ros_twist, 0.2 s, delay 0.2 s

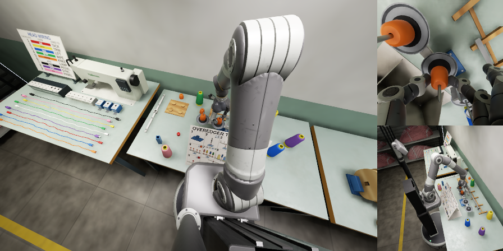R 486 -1 875, -13 -14 -98, 61 -79 3, 31, tips 0 -30 175, 30 94 176, 0 25 178, -30 95 176. Base. Camera 8 162 1567, 51 4 -86, 9 -100 0

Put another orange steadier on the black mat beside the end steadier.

twist: {linear: {x: 0.002, y: 0.003, z: -0.002}, angular: {x: 0.00, y: 0.00, z: 0.00}}
gripper: {position: 0.017}
thumb: {thumb_x: 0.000, thumb_y: 0.000, thumb_z: 0.000}
index: {index_x: 0.000, index_y: 0.000, index_z: 0.000}
middle: {middle_x: 0.000, middle_y: 0.000, middle_z: 0.000}
ring: {ring_x: 0.000, ring_y: 0.000, ring_z: 0.000}
cmd_vel: {linear: {x: 0.000, y: 0.000}, angular: {z: 0.00}}
